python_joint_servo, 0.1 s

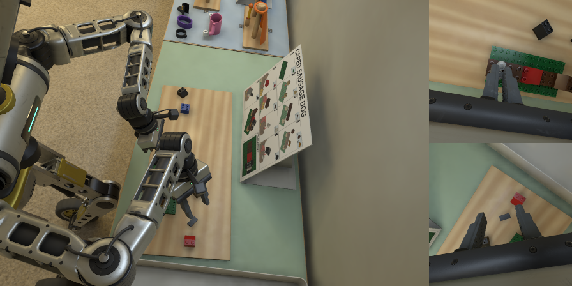R joints 92 24 -93 97 -111 101 119, 495 -122 148, 29 -33 -90, -74 -67 0, 48. L joints 86 35 -96 126 -121 84 89, 399 83 104, 39 -3 -92, -9 -100 0, 8. Torso joints 326. Base. Camera 445 -465 947, 10 56 -82, 99 -3 11
right.servo_j([1.605, 0.414, -1.628, 1.687, -1.938, 1.755, 2.081])
right.gripper.move(0.048)
left.servo_j([1.506, 0.614, -1.675, 2.199, -2.104, 1.471, 1.545])
left.gripper.move(0.008)
torso.move(0.326)
base.move(0.000, 0.000, 0.000)

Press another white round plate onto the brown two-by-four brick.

right.servo_j([1.605, 0.414, -1.627, 1.687, -1.938, 1.755, 2.081])
left.servo_j([1.510, 0.615, -1.670, 2.203, -2.099, 1.475, 1.546])
left.gripper.move(0.000)
